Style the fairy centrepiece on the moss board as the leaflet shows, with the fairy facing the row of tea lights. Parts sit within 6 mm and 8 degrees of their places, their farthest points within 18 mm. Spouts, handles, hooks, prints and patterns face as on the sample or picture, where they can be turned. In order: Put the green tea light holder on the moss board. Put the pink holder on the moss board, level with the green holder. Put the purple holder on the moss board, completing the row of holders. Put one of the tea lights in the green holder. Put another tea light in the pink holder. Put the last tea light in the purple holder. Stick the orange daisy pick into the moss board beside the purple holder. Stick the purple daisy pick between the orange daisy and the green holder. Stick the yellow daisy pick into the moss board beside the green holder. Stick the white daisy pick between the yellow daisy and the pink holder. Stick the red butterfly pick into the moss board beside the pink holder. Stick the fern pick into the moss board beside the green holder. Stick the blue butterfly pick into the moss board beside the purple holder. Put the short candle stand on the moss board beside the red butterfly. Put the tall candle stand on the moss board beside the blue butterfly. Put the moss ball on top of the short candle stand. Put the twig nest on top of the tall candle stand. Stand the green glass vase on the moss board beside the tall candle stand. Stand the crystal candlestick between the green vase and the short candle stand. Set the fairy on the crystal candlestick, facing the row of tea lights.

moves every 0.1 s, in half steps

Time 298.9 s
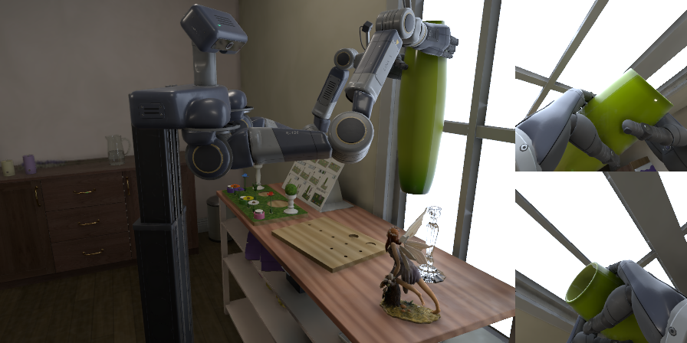C514 R619481525519520596598501481096t514489623i520606624m503600626r487604621l472604602e548533449 L618497525538521410408499461096t514516622i520391623m503394625r487394622l472399604e547558584

B482534551
B478539561
Ll500501500 B475543568
B475544570
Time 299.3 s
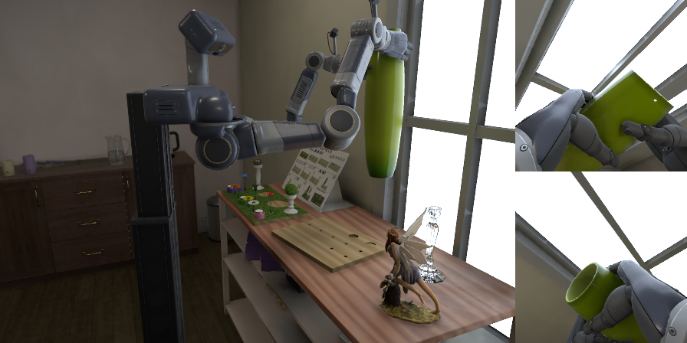C514 R603481574501522598600500499096t514489623i520606624m503600626r487604621l472604602e548533483 L602497575554520418417499445096t513516621i520391623m503394625r487395622l472394601e523558617

B476543567
Lt502483503r501511502l500498499 B478539561
B481533552
B486525540
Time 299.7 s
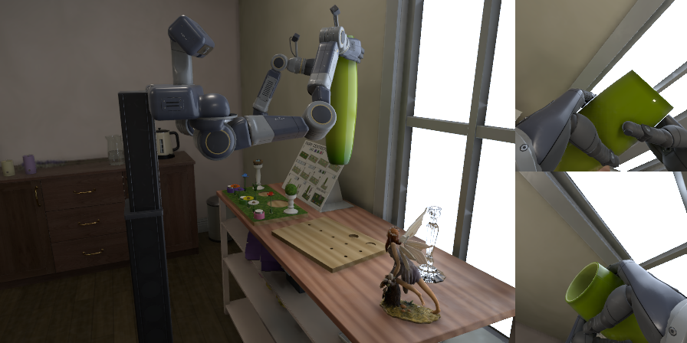C514 R577481618483521596598500518096t514489623i519606624m503600626r487603621l472604602e542534518 L576496619568520430429499430096t513516621i520392623m503395625r487395622l472394601e491558645

B491516526
B497507512
B502506509
Rt505530504i502488503 Lt503482503i501518505l500501500 B507514520
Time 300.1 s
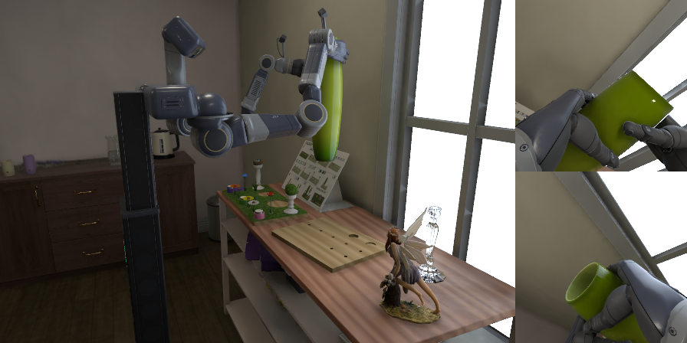C514 R570481629477521595597500523096t515489623i519606624m503600626r487603621l472604602e539534528 L568496629572521434433499426096t513516621i520392623m503395626r486395622l472394601e482558652

B511525537
B514535551
B516542562
Lt498482502r501507502l500499500 B518547568
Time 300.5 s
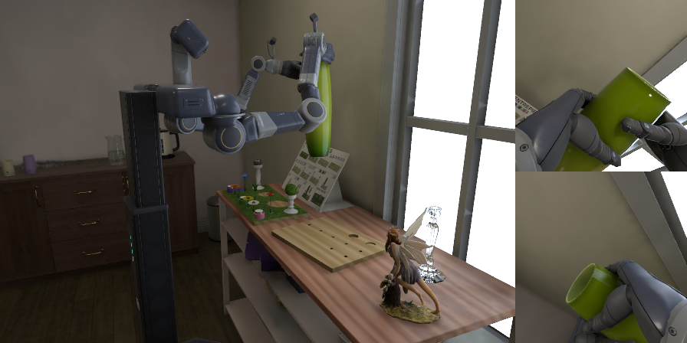C514 R557481663464521591593500537096t514489623i521606624m503600625r487604621l472605602e539533560 L556497663581521445444499417096t515516621i519392623m503396626r487397622l472395601e465558673

B518548569
B517546566
B515541561
B514535552
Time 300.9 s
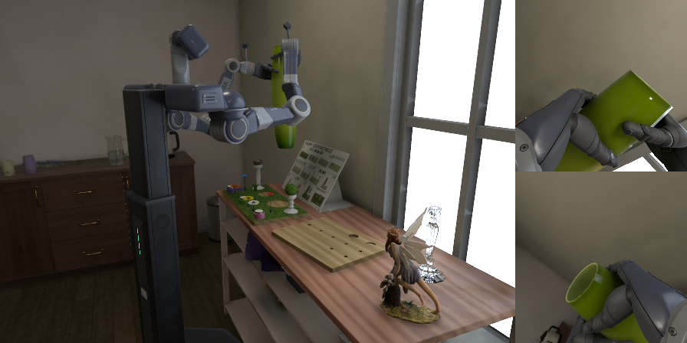C514 R527481710446521582583500555096t514489623i520606624m504600626r488604621l472604602e533534603 L525497710591521463462500407096t512515621i520392623m502395625r487395622l472394601e437558700

B511526540
B507517525
B503507510
Lt503482503m502514501r500509502l500501501
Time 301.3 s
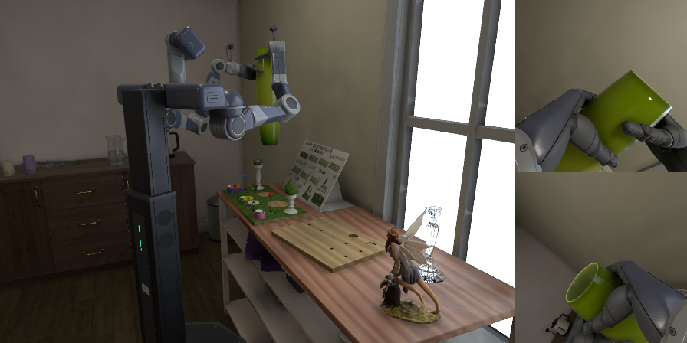C514 R512482727439521577578500562096t515489623i520606624m504600626r487603621l472604602e528534621 L510497727594521471471500404096t512515621i520392623m502395625r487395622l472394601e424558708

hold
hold
Rm499493500r500493502 Lt503482503l500502501
hold
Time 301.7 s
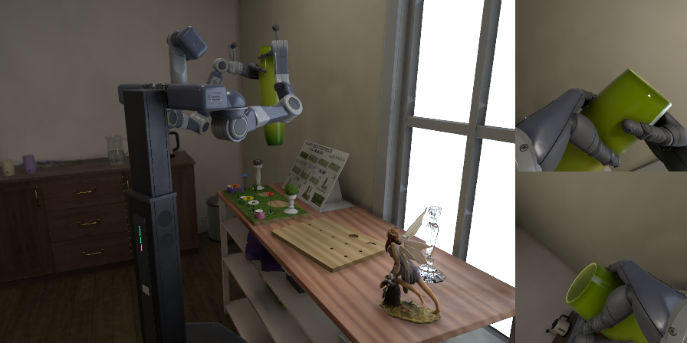C514 R515481723440520577579500562096t514489623i521606624m503600626r487604621l472604602e528533620 L513496723593521470470500405096t514516621i519392623m503396626r487396623l472395602e424558708

hold
Lt502482503r500507502l500499499
hold
hold
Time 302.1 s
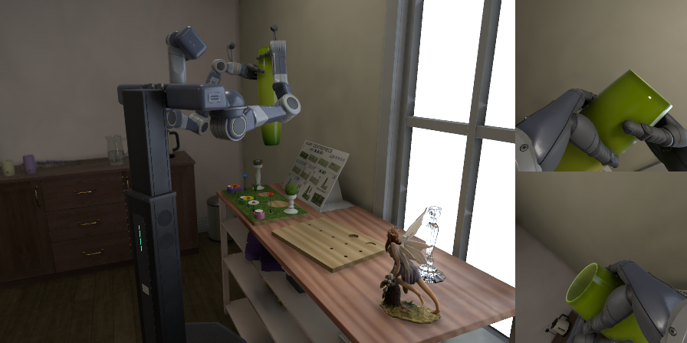C514 R513481725439521577579500562096t515489623i520606624m503600626r487603622l472604602e528533621 L511497725593521471470500405096t513516621i520392623m503396626r486396623l472396602e424558708

R500494490 L500494490
hold
L496494498
Ri501489503r500495501
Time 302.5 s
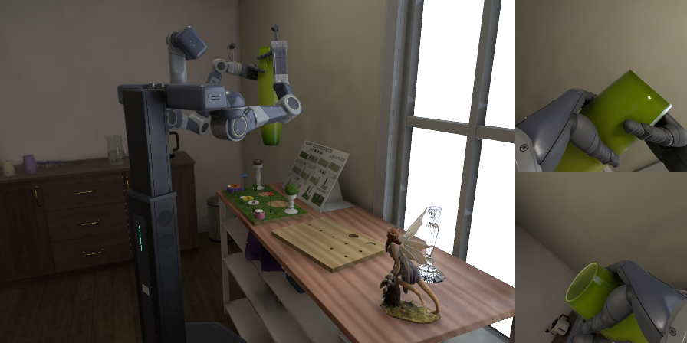C514 R514481725439521577579500562096t515489623i520606624m503600626r487603622l472604602e528534620 L512497725593521471470500405096t514516621i520392623m503395626r486395623l472395601e424558708

hold
hold
R497486490 L500486490500500500500
R496480491 L498482491
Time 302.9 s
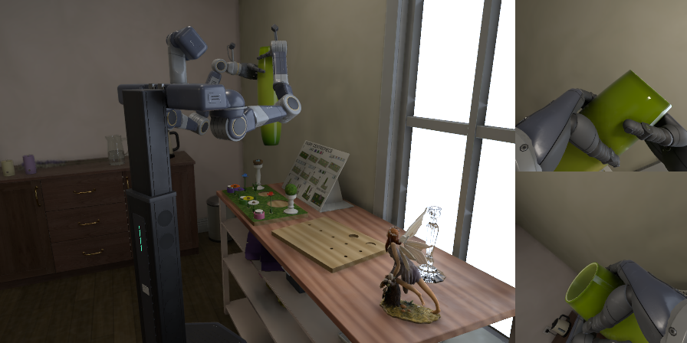C514 R514481725440521577579500562096t516489623i520606624m503600626r487603622l472604602e528533621 L512496725593521471470500405096t513516622i520392623m503395626r486395623l472395601e424558708

R494482492t503530504m500493500 L497484492
R491492492 L495494494
R491514492 L495516494
R492538493 L495538494
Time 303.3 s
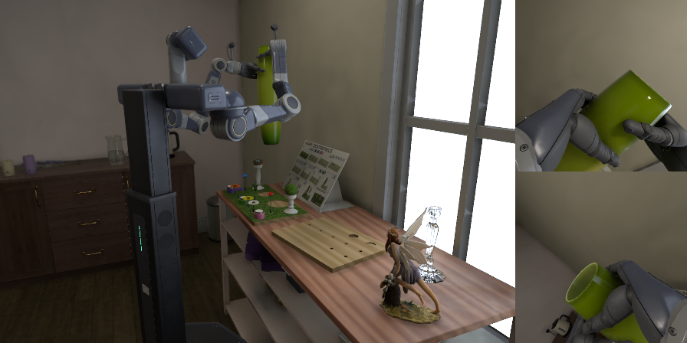C514 R513481725440521577579500562096t515489623i520606624m503600626r487603622l472604602e528534621 L511497724593521471470500405096t514515622i520392623m503395626r486395623l472395601e424558708

R492556493 L495556496
R492566493 L494566495501500502500
R491568492501498502500t502530503i502489503r500494501e512558486 L492570493
R491568492 L492568493501500502500
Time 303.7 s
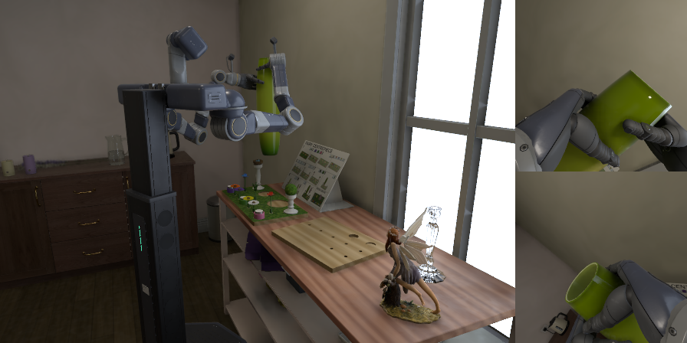C514 R512496725439520577579501562096t515489623i520606624m503600626r487603622l472604602e530547618 L510511725593521471471500404096t513515622i520392623m503395626r486395623l472395601e420572705

R490568493 L492568493e476556481
R490568493 L492570493500500503500
R491568494498500501500 L491568494500500503500
R492568493 L491568494
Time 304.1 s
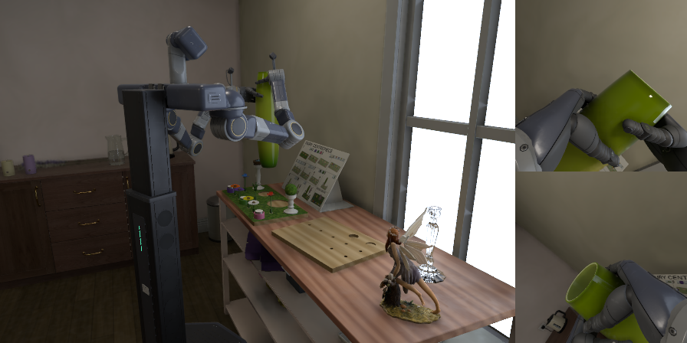C514 R511512724439519577578501562096t515490623i520606624m503600625r487604622l472604602e530560615 L509528724593522472471500404096t513515622i520392623m503395626r486395623l472395601e415584699

R492568493500498500500t501529504e497552480 L492570493
R491568492500498500500e496550478 L492568493501500502500
R491568492e492550479 L492568493501500504500
R492566493500500500500e488546481 L494566495
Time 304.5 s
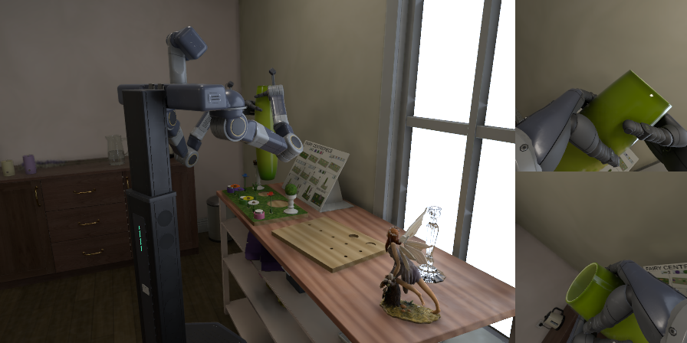C514 R510529724438518577578502562096t514489623i520606624m503600625r487604622l472604602e529573611 L507544724593523472471500404096t513515622i520392623m503395626r486395623l472395601e410596691

R492558493e488540481 L494558495
R494550495500498500500e491532484 L494550495
R495536494e493522488 L495536494
R495524494e497514492 L498524494
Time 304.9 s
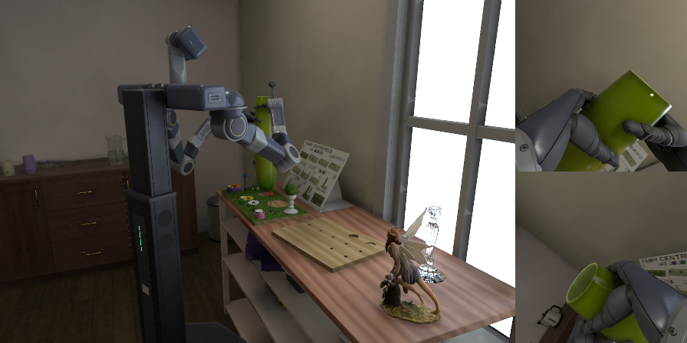C514 R509541724438517576578503563096t514489623i520606624m503600625r487604622l472604602e526581607 L506557724593524472472500404096t513515622i520392623m503395626r486395623l472395601e406603683

R495512494 L498512494
R498506494 L499506496
R498498494
hold
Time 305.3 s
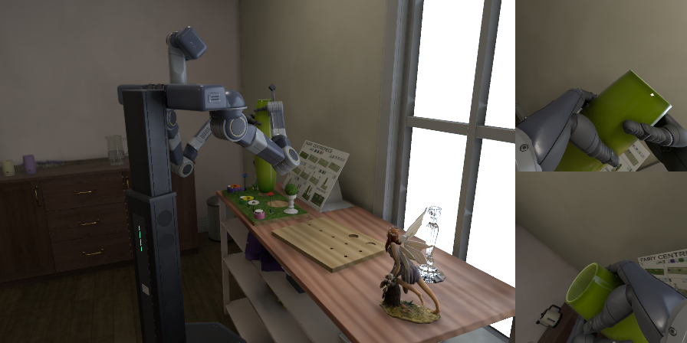C514 R509544724438517577578502563096t514489623i520606624m503600625r487604622l472604602e526583606 L506559724593524472471500404096t513515622i520392623m503395626r486395623l472395601e406605681

Rt504529504i502490503
Lt504482503i500518505m500514502l500499499
hold
hold
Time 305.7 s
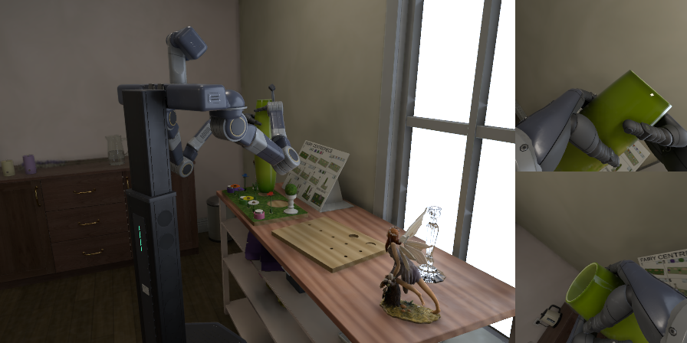C514 R509544724438517577578502563096t515489623i520606624m503600625r487604622l472604602e526583606 L506559724593524472471500404096t513515622i520392623m503395626r486395623l472395601e406605681

R496498495502500499500 L498498497503500500500
R496504495504500499500 L499504498506500501500
R496504495 L499504498
R498502494 L499500498
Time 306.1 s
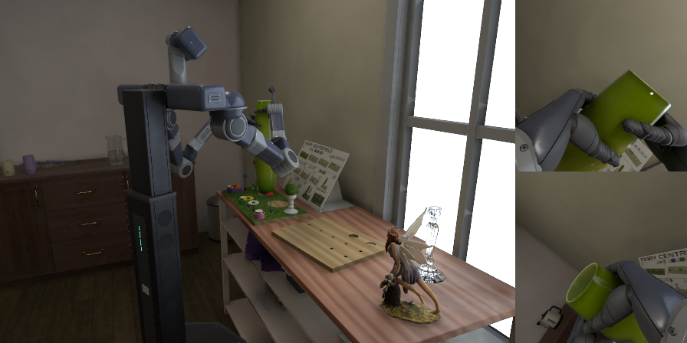C514 R509546724438516577578501562096t514489623i521606624m503600625r487604622l472604602e525585605 L506561725593524473472502404096t514515622i519392623m502395626r486395623l472394601e405605680

hold
L499496496
L498494497501500502500
hold
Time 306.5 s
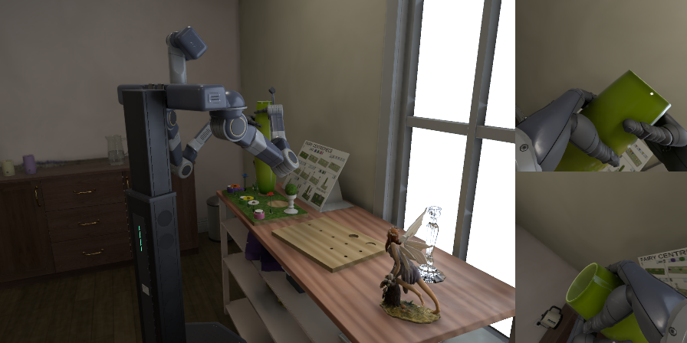C514 R509546724438516577578501562096t515489623i521606624m503600625r487604622l472604602e525585605 L506561725593525473471503404096t514515622i519392623m502395626r486396623l472394601e405606680

Rt502529504m501492501r501493502
hold
hold
R495500494502500499500 L499502496
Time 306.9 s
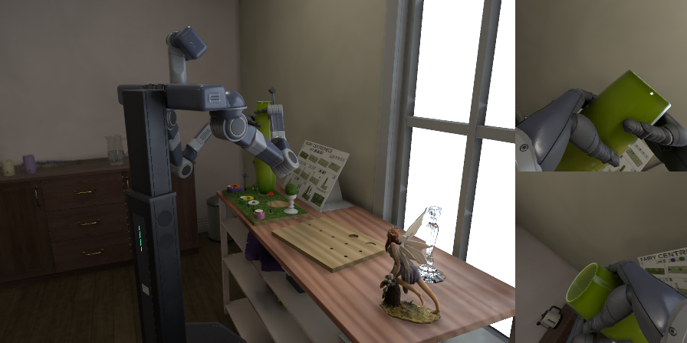C514 R509546724438516577578501562096t515490623i521606624m504601626r487604622l472604602e525585605 L506562725593525473471503404096t514515622i519392623m502395626r486396623l472394601e405606680

R497508492 L498510494
R497516492502498499500 L498516494501500502500
R498516494 L499516496t502482502i501519505m502514500
R496512495 L498512497
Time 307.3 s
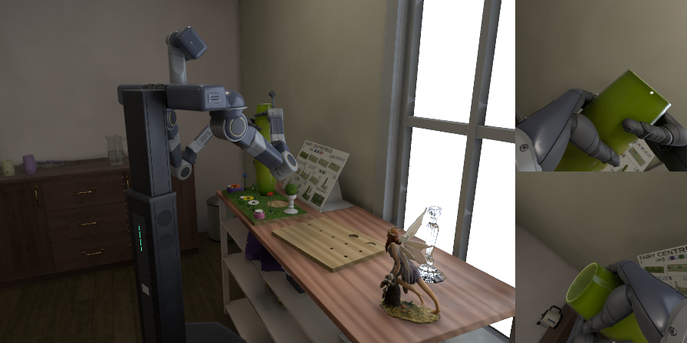C514 R509550724438515577578500563096t515490623i521606624m504601626r487604622l472604602e523588603 L506565725593525474472504404096t515515622i519392623m503395626r486396623l472394601e404607677

R496510495 L498510497
Ri500490503r500494501
hold
Rt499529503
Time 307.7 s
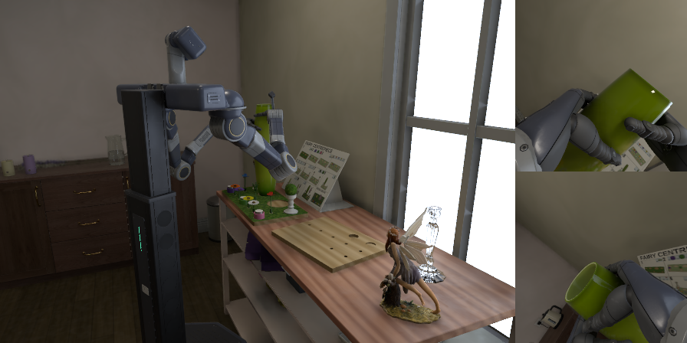C514 R509550724438514577578499563096t517490623i522606624m504601626r488604622l472604602e523588603 L506566725593525474472505404096t517515622i521393624m504395626r487396623l472394601e404608677

hold
Lt497482502m500514501r500507501
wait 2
R500496497500500500500t497528503r500493502
Lt496482502i500518505
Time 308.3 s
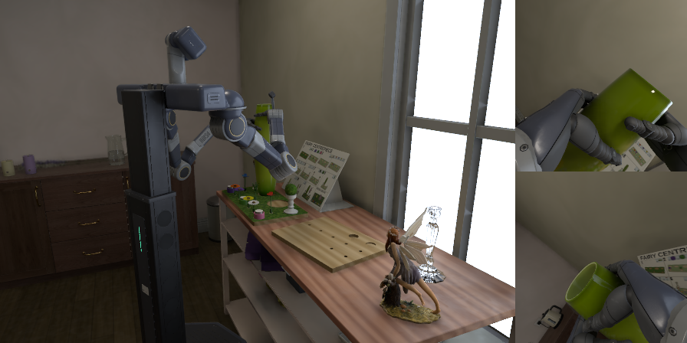C514 R509550724438515577578499563096t516490623i521606624m504601626r488604622l472604602e523588603 L506566725593525474472505404096t517515622i521393624m504395626r487396623l472394601e404608677

hold
hold
hold
R499496496 Lt495481502m500513501r500506501
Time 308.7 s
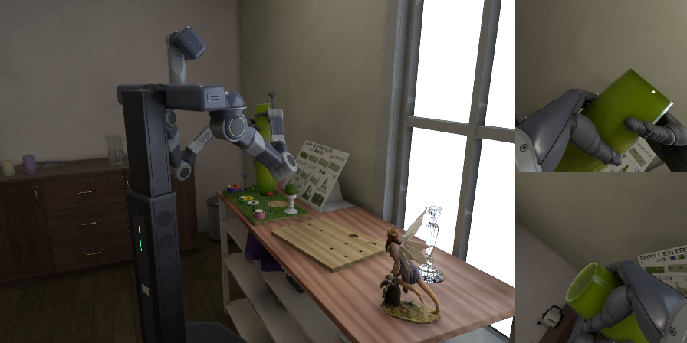C514 R509550724438515577578500563096t515490623i521606624m504601626r487604622l472604602e523588603 L506566725593525474472505404096t517515622i522392623m504396626r487396623l472394601e404608677

hold
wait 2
Rt499522503i500492502m500493500r501495501 L499500496t495485503i499516505m500511501r500505501
R498498497t500508502i500497501m500497500r500498500 L498498494t498495501i500506502m500504500r500502500
Rt500499500i500501500m500501500r500501500l500501500 L498498494t501500500i500499500m500499500r500499500l500499500
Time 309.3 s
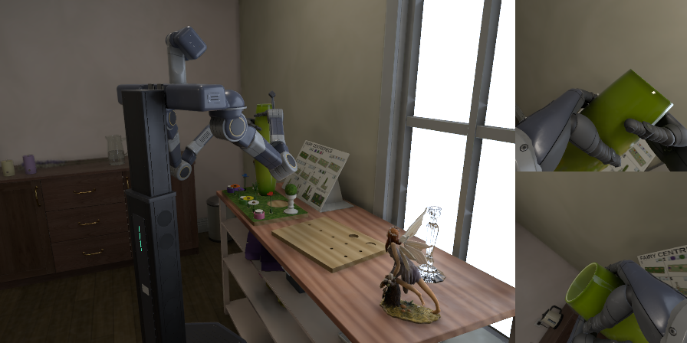C514 R509550724438514577578500563096t515488623i521606624m504601626r487604622l472604602e523588603 L506566725593525474472504404096t516516621i522391623m505395626r488396623l472394601e404607677

Rt500499500i500502499m500503500r500502500l500502498 L498498494t501501500i500498499m500498499r500498499l500498499
Rt500499500i500504498m500504500r500504499l500503498 Lt501502499i500497498m500496498r500496498l500497498
R499500496t501498499i500505497m500504499r500504498l500503498 Lt501503499i500496497m500496497r500496497l500496497
R501506494t501491495i500511493m500511494r500511493l499512491 L495498496t500508495i500490493m500488493r500491495l500491493
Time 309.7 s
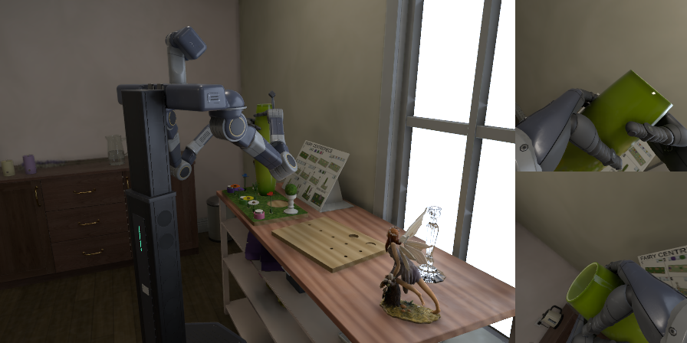C514 R509550724438514577578499563096t515485622i521610622m504605625r487608621l472606601e523588603 L506565725593525473472504404096t517520620i521389622m505391624r487392620l472390598e404607677

R504512489498500501500t500488493i500507495m500511494r500509495l500510492 L489496498t499512492i500482484m500484489r500483489l498487488
R511506482t500493496i500503498r500506497l500507494 L480494503t501510493i500490490m500488492r500487492l499490491
R518498474t500499499 L472492506t498504496i500495495l500496496
R527492462t500501501l499499501 L457488510t499500499i500502503l501501501
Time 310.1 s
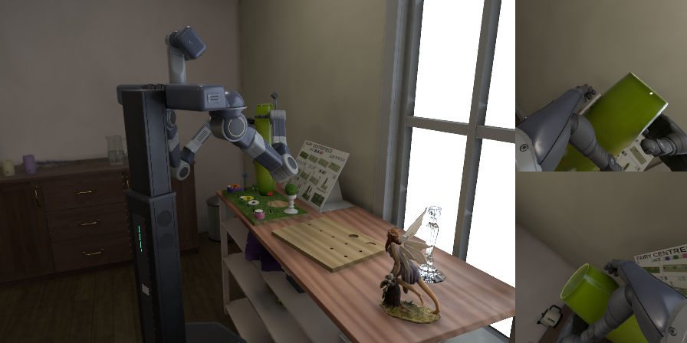C514 R512551720438515577578500563096t515478618i521615618m503615620r487616616l472614594e524589600 L501564726593526473472503404096t516530613i521376611m504377615r487378612l471379589e403607677

R537490450t500501500 L442482513
R541488442 L433480518i500502502
R543486440t500501500l500499501e520500457 L432480516
R537488452 L442484513
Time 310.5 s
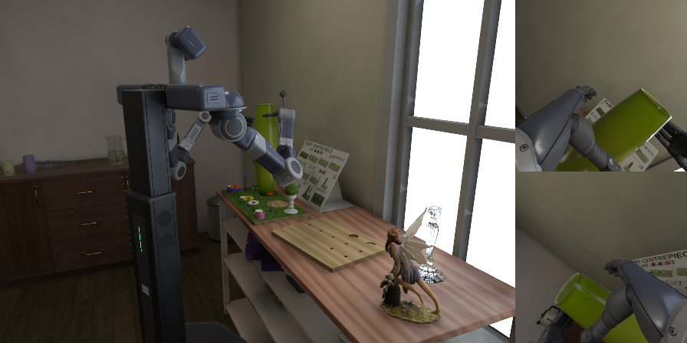C514 R521548708438514577578500563096t515478618i521615619m503615620r487616616l472613596e527591591 L486560730593526474472503404096t515529613i521378614m504377615r487378612l471381590e398607677

R526492465 L460488510t500499500
R513496480 L479492506
hold
hold
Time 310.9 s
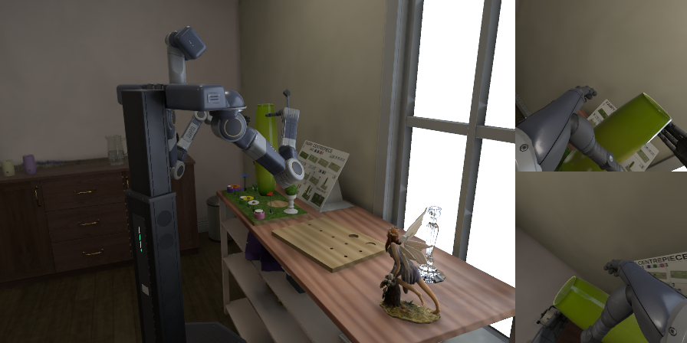C514 R524548705438515577578500563096t515479618i521615619m503615620r487616616l472613596e528591588 L483559731593526473472503404096t516528613i521378614m504377615r487378612l471381590e396607678

hold
hold
hold
hold
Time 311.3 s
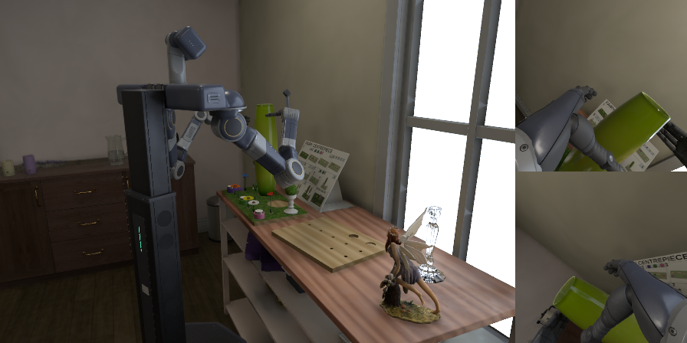C514 R524548705438515577578500563096t515479618i521615619m503615620r487616616l472613596e528591588 L483559731593526473472503404096t516528613i521378614m504377615r487378612l471381590e396607678

L499500496
hold
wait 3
Rt500502501i501497502m501499501r500492502l500499501
Rt500505503i502494504m502496503r500459501l501482509
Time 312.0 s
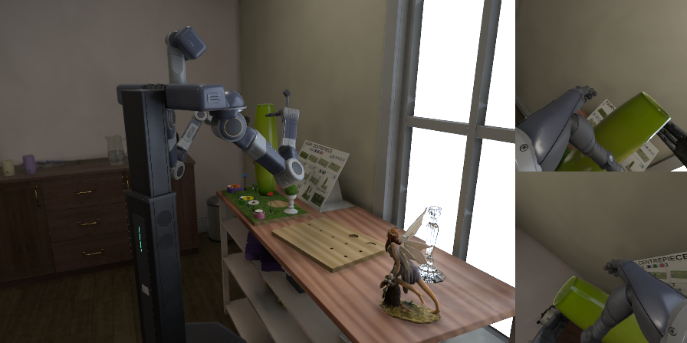C514 R524548705438515577578500563096t515479618i521615619m504615620r487615617l472613596e528591588 L483559731593526473472503404096t516528613i521378614m504377615r487378612l471381590e396607678

Rt500508505i503491505m502493504r501434479l505443504
Rt500508504i502493504m502492504r502436456l507429477
Rr503464451l506447455
Rl503480459
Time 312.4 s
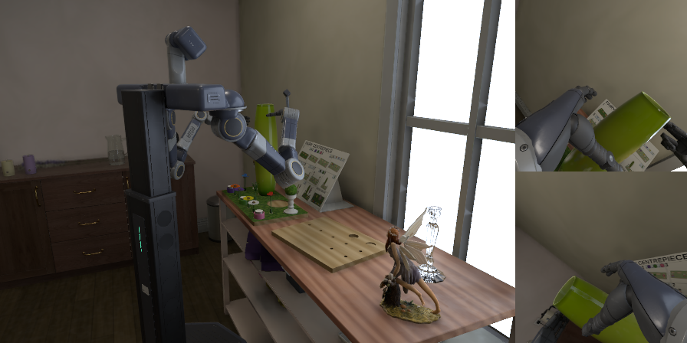C514 R524548705438515577578500563096t515487623i524607624m506607625r489542580l478541580e528591588 L483559731593526473472503404096t516528613i521378614m504377615r487378612l471381590e396607678

Rl501498483
Rr500500496l501500495
R503500490t500513501i500493501m500491500r500500498
R512504476t500518501i500488501m500487500l500500498
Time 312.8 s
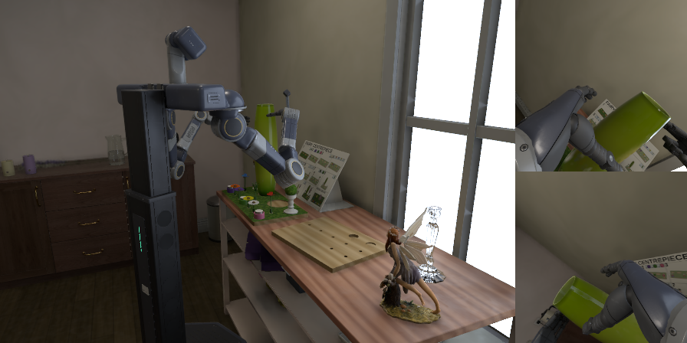C514 R524548704438515577578500563096t515490623i524604625m506605625r490540567l479539561e528591588 L483559731593526473472503404096t516528613i521378614m504377615r487378612l471381590e396607678

R523508458499502498500i500487500m500487500
R533512440496504498500t500514501i500489500m500487501
R542514426493504500500t500507500i500488500m500487500e500512447
R548518414490506500500i500498500m500499500e503510440
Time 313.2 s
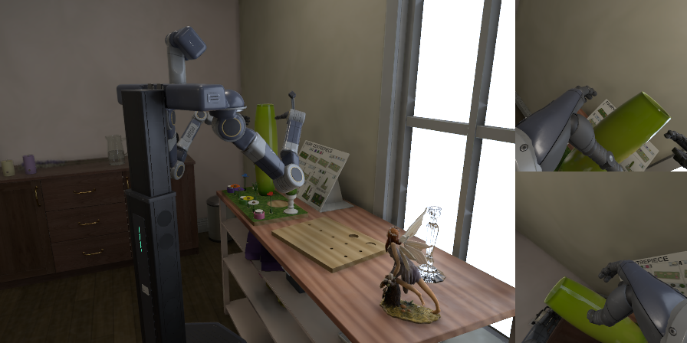C514 R532551692440517578579502561063t515510624i523588625m506587625r490540566l478539560e528595579 L483559731593526473471503404096t516528613i521378614m504377615r487378612l471381590e396607678

R550518407484508499500t500512499i500495500m500497499r500500498l501501498
R552518406479512498500t500502500i500496500m500496500r500500499l500500499
R552516406478514497500t500508500i500493500m500492500r500500499
R552518406475514496500t500496500i500498500m500498500r500500501l500500501
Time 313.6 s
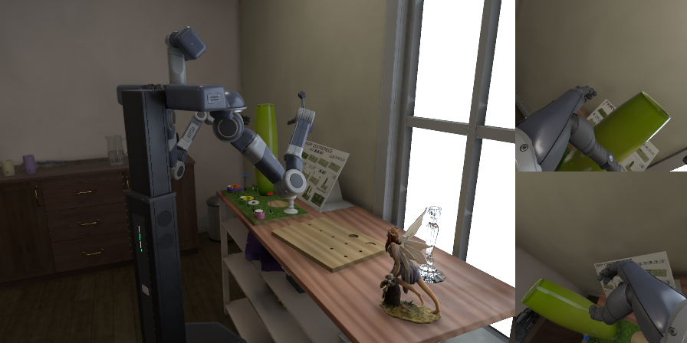C514 R544556672447529580585509553052t515516624i523582625m506582625r490540565l478539559e528596566 L483559731593526473471503404096t516528613i521378614m504377615r487378612l471381590e396607678

R552518406475516496500i500499500m500499500e509484448
R552516409475516496500t500495500e510480447
R552518409474516499500e508480451
R552518409474516499500
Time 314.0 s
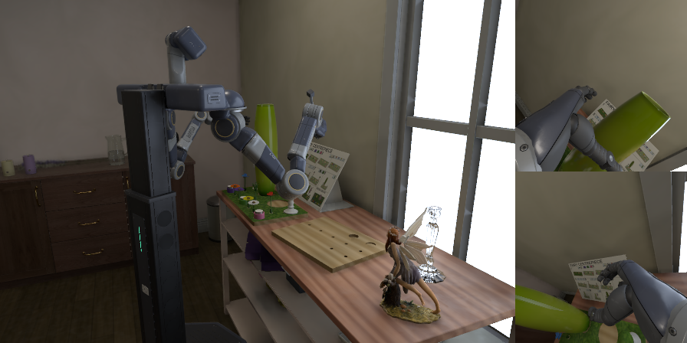C514 R556561652458545579591516539054t515513624i523581625m506581625r490540566l478539560e529593555 L483559731593526473471503404096t516528613i521378614m504377615r487378612l471381590e396607678

R552516409475516496500
R552516409475514496500
R552518409473514498500e505476456
R552518409473516498500e504474455
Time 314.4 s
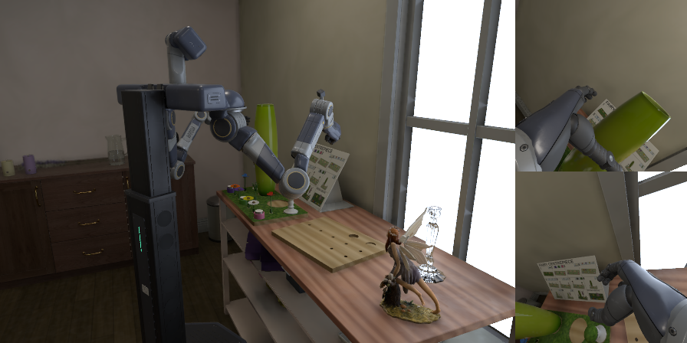C514 R569565631468560573595521525054t515512624i523581625m506581625r490540566l478539560e530589545 L483559731593526473472503404096t516528613i521378614m504377615r487378612l471381590e396607678

R552518409475516496500e500476460
R550518410476516498500e500478463
R550518410476516498500e499476466
R551518412475516496500e499476468
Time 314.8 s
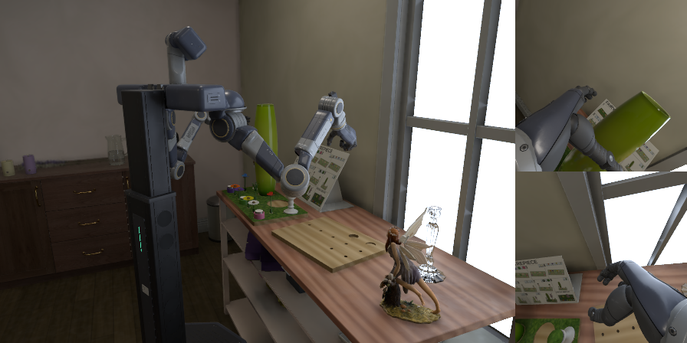C514 R581570611477574564597522509054t515512624i523581625m506581625r490540566l478539560e529584536 L483559731593526473472503404096t516528613i521378614m504377615r487378612l471381590e396607678

R551518412475516496500e500474470
R553518410473516498500
R551518412473516498500
R551518412475516496500
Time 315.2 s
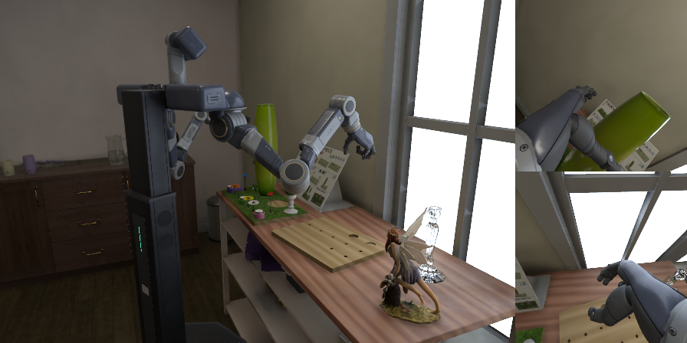C514 R593575591486585550598521493054t515512624i523581625m506581625r490540566l478539560e529578530 L483559731593526473472503404096t516528613i521378614m504377615r487378612l471381590e396607678

R551518412475518496500e498476477
R551518412475518496500e499474478
R550518410475516496500e501474482
R551520412476516498500e502476486
